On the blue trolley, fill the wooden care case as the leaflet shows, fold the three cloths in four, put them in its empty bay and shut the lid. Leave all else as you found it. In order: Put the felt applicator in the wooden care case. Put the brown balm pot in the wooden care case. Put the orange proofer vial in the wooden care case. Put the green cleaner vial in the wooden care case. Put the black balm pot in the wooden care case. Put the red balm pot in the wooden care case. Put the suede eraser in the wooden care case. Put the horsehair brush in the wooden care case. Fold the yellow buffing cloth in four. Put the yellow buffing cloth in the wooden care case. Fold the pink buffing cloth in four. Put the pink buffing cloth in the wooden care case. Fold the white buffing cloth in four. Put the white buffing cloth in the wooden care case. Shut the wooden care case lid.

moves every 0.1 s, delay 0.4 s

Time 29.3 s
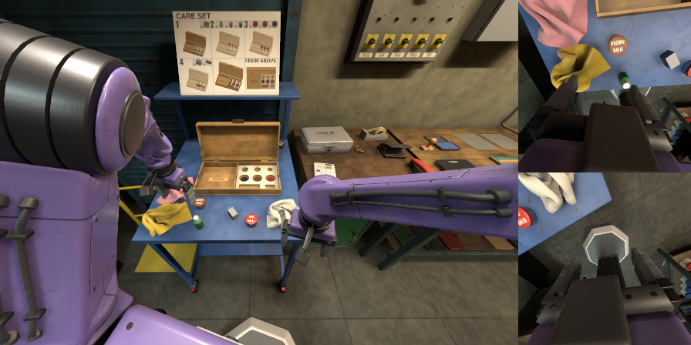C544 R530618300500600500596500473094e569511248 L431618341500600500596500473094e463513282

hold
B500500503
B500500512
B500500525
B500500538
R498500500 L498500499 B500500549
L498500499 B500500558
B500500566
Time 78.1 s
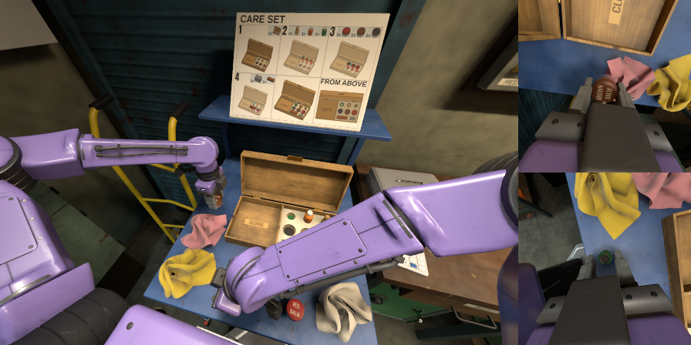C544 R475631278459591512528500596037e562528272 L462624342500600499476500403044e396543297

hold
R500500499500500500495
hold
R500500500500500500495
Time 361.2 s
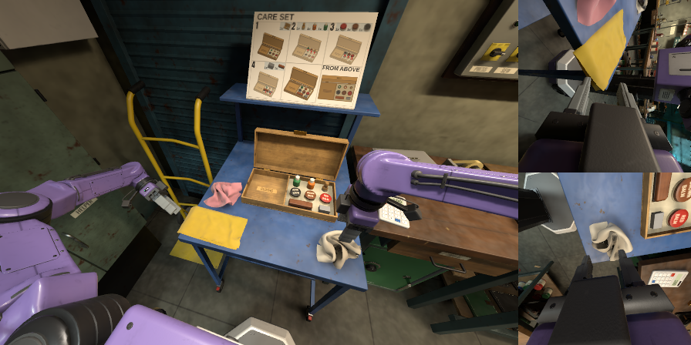C544 R557610308500600500526500597050e608529246 L422638341579541454516415450051e384573295

L500506503484489491500
L500506503484489491500
L499507503484489492500
L501509503485490492500
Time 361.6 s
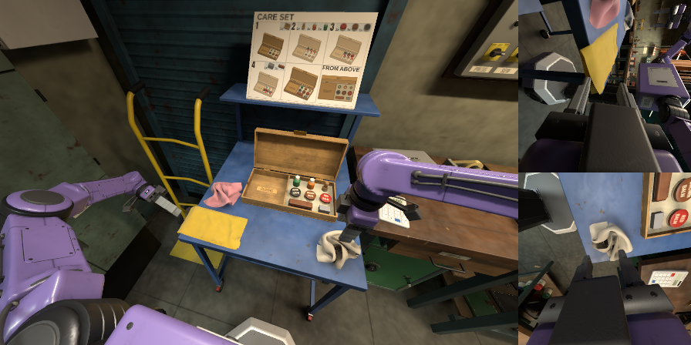C544 R557610308500600500526500597050e608529246 L422640342588524459512405470051e387578299

L502511503487491493500
L505514501491493495500
L507515499
L506511499498498499500
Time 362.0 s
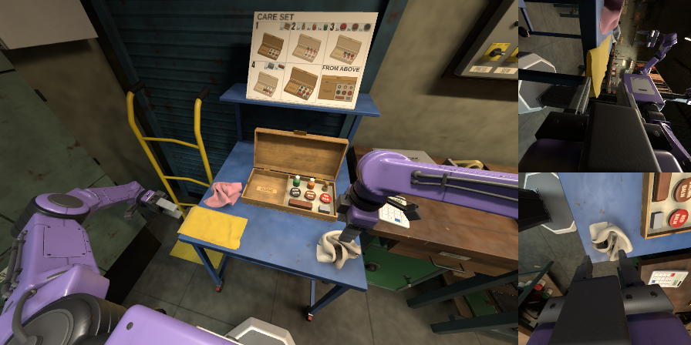C544 R557610308500600500526500597050e608529246 L422642344594508467505401489051e389584300

hold
hold
hold
hold
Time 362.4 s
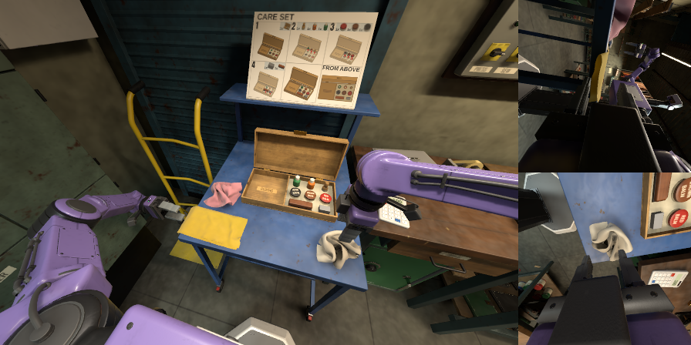C544 R557610308500600500526500597050e608529246 L424647344597500474500400499051e391589301

L504499500
L509499499
L515499498
L517499496
L517499496
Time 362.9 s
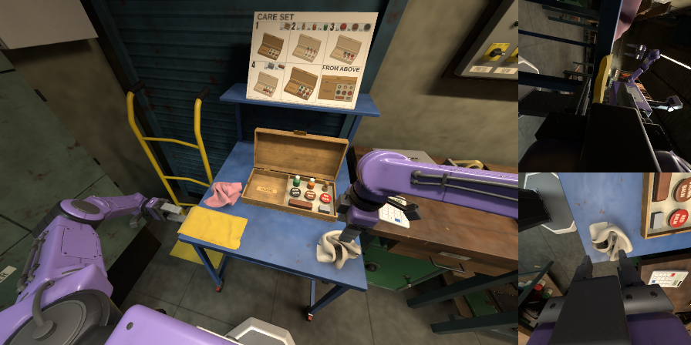C544 R557610308500600500526500597050e608529246 L424648344597500474500400500051e392589302

L514499496500500500493
L509498497
L505496499500500500492
L501496500
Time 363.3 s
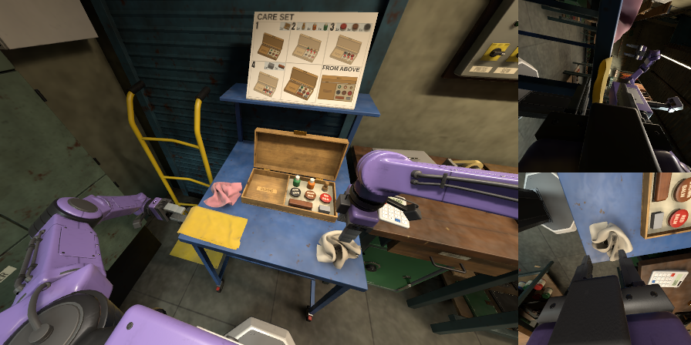C544 R557610308500600500526500597050e608529246 L429648343597500474500400500051e391586301

L499496500500500500489
hold
L498499500500500500489
hold
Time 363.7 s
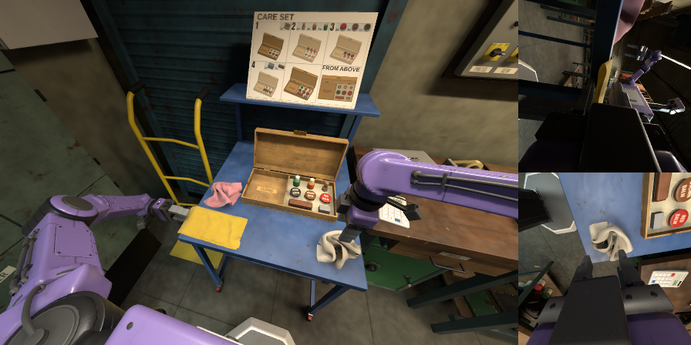C544 R557610308500600500526500597050e608529246 L432647342597500474500400500035e390585301

L499501500500500500495
L500502500
L500502500
hold
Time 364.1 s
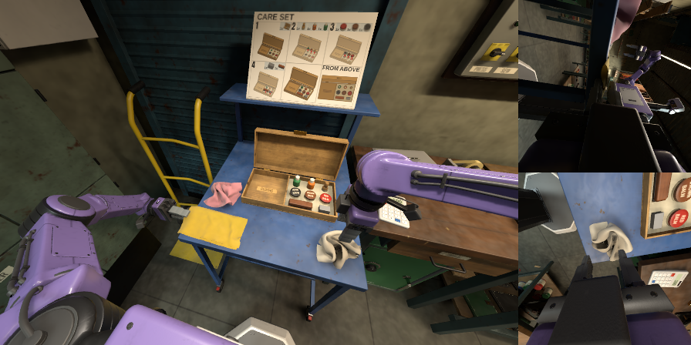C544 R557610308500600500526500597050e608529246 L431646342597500474500400500013e390585301

hold
hold
L500500500500500500493
hold
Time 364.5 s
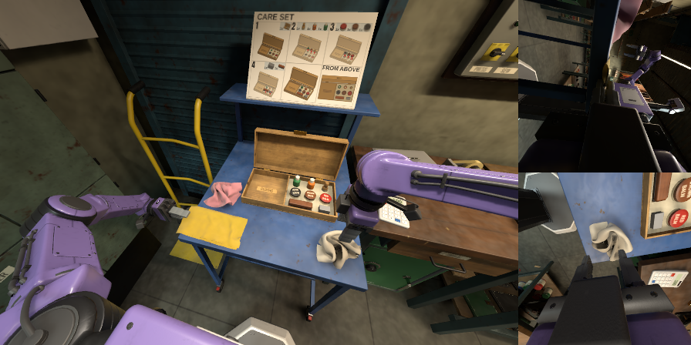C544 R557610308500600500526500597050e608529246 L431647342597500474500400500007e390585301

hold
hold
hold
hold
hold
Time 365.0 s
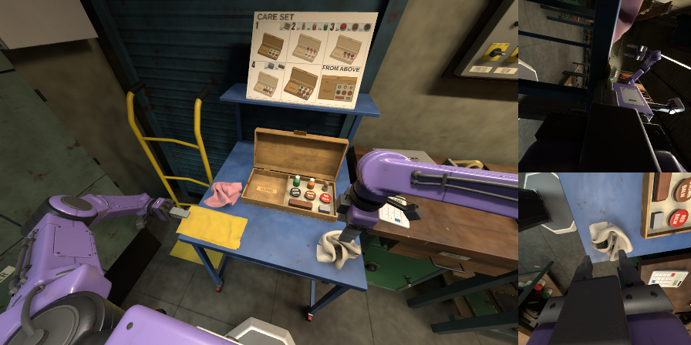C544 R557610308500600500526500597050e608529246 L431647342597500474500400500002e390585301

hold
L501496500501500503500
L503492499502500507500
L505487499503500512500
L506484497504500515500
L508480497505500517500e475477468
L509478496505501518500
L512476496505501518500
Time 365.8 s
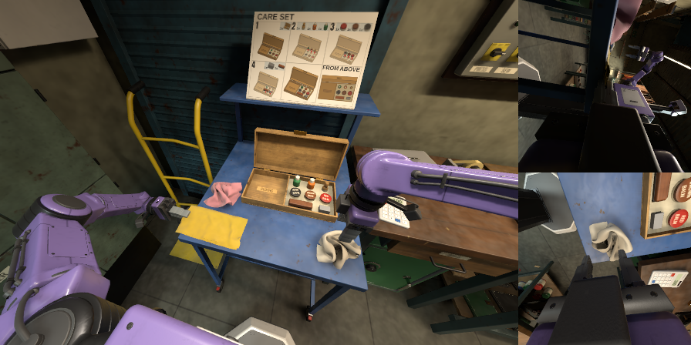C544 R557610308500600500526500597050e608529246 L432645342596506474506400499002e388581299

L514475496505501518500
L516473496505500518500
L516472497505500518500
L515471497506500518500
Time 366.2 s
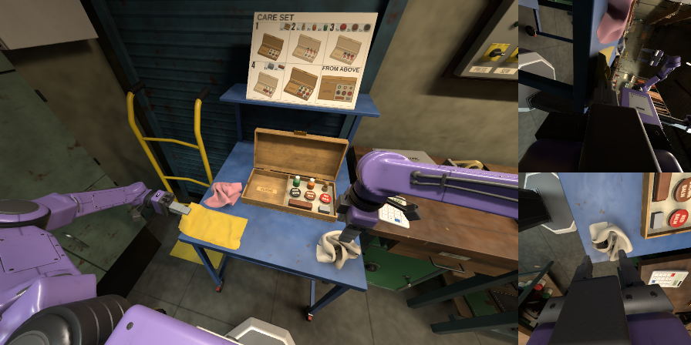C544 R557610308500600500526500597050e608529246 L435638341593527475526404493002e379574287

L514471497506500518500
L515471496505500518500
L515471496505500517500
L517472496504500517500
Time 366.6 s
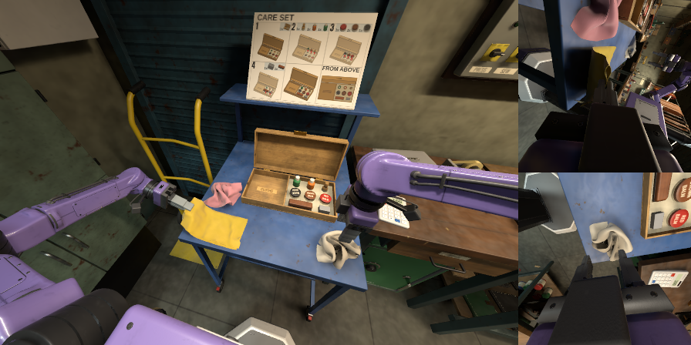C544 R557610308500600500526500597050e608529246 L440629340585547477545412488002e373580275

L518473495504500517500
L519473495504500517500
L520474494505500517500
L521474494505500516500
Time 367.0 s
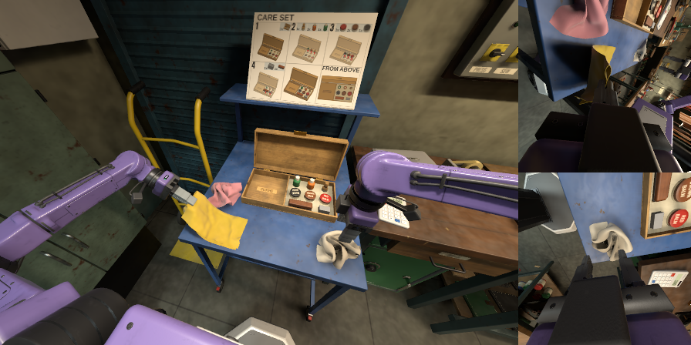C544 R557610308500600500526500597050e608529246 L446619339574564480562423483002e372582272

L522474494505500516500
L521474494504500516500
L521475494504500516500
L522475494505501516500
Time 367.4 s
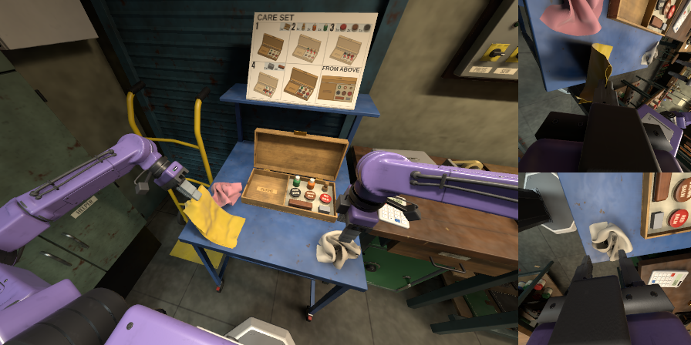C544 R557610308500600500526500597050e608529246 L452610337559579484576438480002e373577276

L523476494505503516500
L524477493506505515500
L525478493506507515500
L526478493506508514500
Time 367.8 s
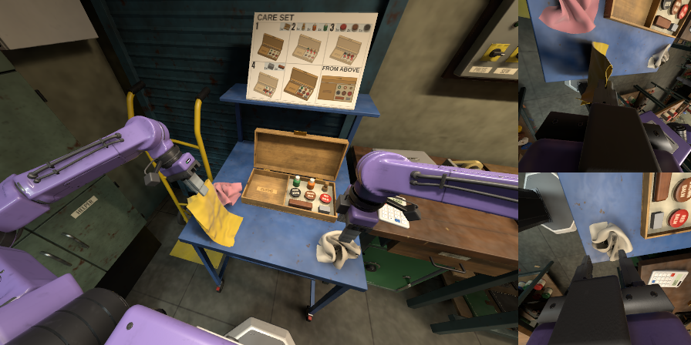C544 R557610308500600500526500597050e608529246 L459602335543589488586455477002e377566282

L526479493506509514500
L526480493506510513500
L525481493506512512500
L523484494505513510500
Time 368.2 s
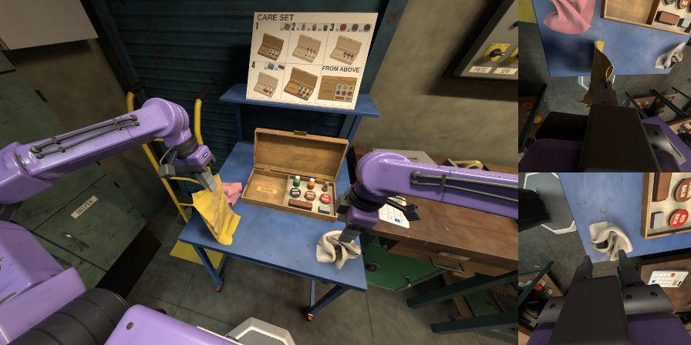C544 R557610308500600500526500597050e608529246 L468594333526596492591473468002e385551289

L520487496504514508500
L517491498503516506500
L515493499502517503500
L513495500501518502500
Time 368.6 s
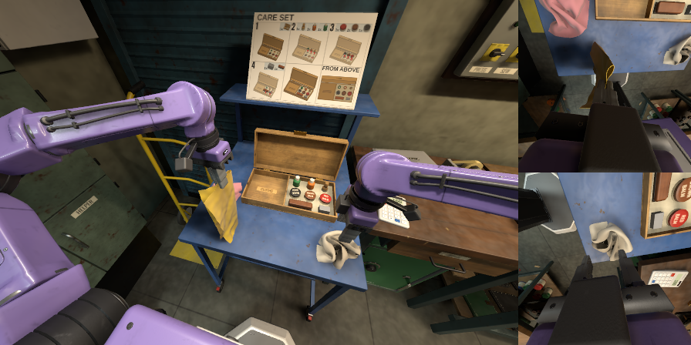C544 R557610308500600500526500597050e607529246 L476587330511599497589489455002e396538293

L513496500501519501500e513500509
L513496500501519502500e513500509
L513496499502519502500
L513496500502519502500
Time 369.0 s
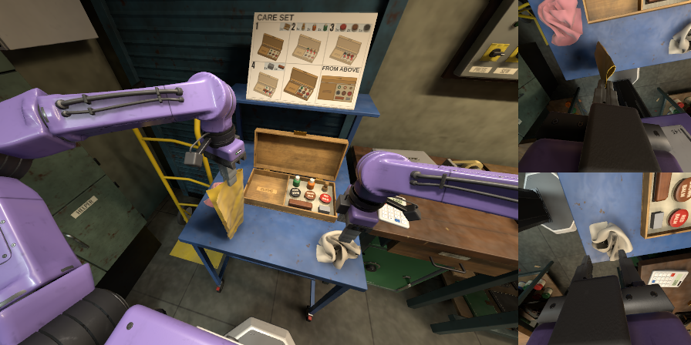C544 R557610308500600500526500597050e608529246 L481585330505600498579495439002e403534296

L513496499501519501500
L513497500501519501500
L512497501501519501500
L511498501500519501500
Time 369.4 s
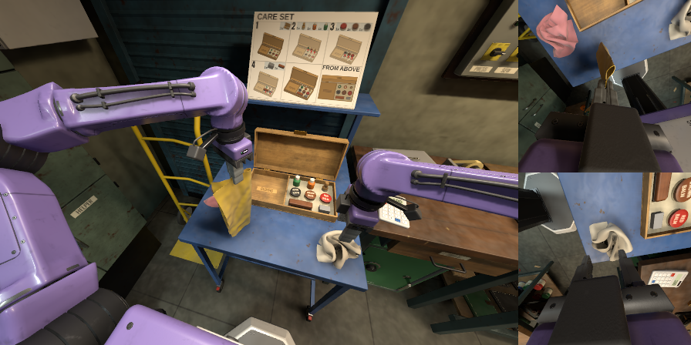C544 R557610308500600500526500597050e608528246 L486583330502600499563498423002e407533298

L511498502500519501500
L511500502499519500500e511506511
L510501503498519500500
L509502503498519500500
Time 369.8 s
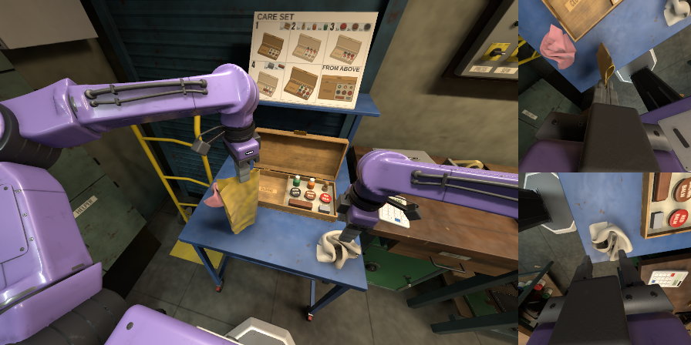C544 R557610308500600500526500597050e608528246 L490582330501600499544499410002e411532301

L509502503498519500500
L510501503498519500500
L510501503497519499500
L510501503497519499500
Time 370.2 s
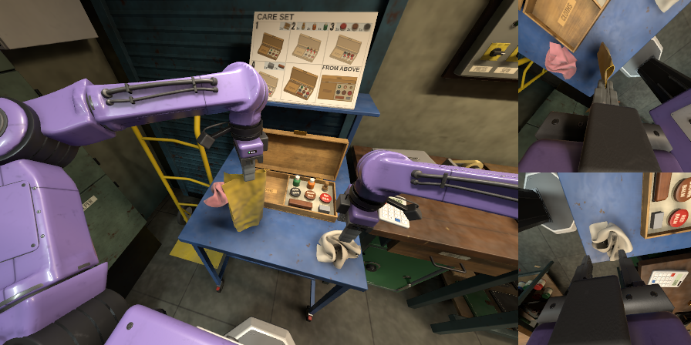C544 R557610308500600500526500597050e608528246 L493582331500600497523498403002e415534304

L509502504498519500500e511508510
L509502504498518500500
L509502504498518500500
L508501503498515500500
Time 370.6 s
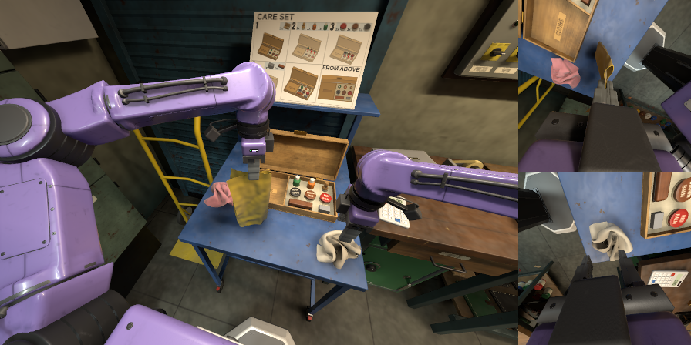C544 R557610308500600500526500597050e608528246 L497582332500600494501494400002e418536307

L506501502499512500500
L504500501499508500500
hold
L500500500
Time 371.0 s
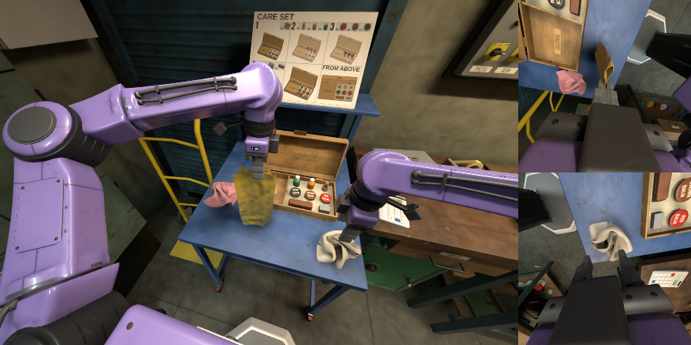C544 R557610308500600500526500597050e608528246 L500583333498600492481492402002e422538310

hold
hold
hold
hold
